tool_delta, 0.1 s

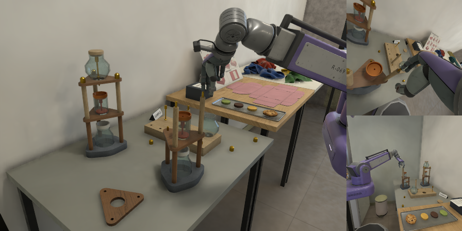R 116 254 800, 0 100 0, -16 0 99, 44, tips 15 18 122, 24 77 123, 6 77 123, -9 31 78, -18 33 70. Base. Camera 587, 1 40 92, 100 -2 0

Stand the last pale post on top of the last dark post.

R500500495500500500501t500500500i500500500m500500500r500500500l500500501 B500500500
